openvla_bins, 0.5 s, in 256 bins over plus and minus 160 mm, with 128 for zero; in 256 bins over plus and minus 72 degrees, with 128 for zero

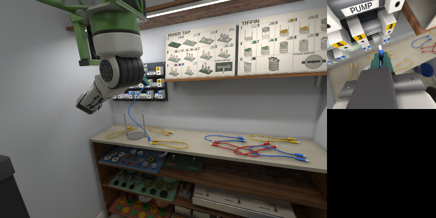R -118 -175 1028, 54 55 64, 79 -6 -61, 14. Base. Camera 476, -7 -96 -26

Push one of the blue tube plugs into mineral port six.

114 190 164 124 100 138 0 128 128 128
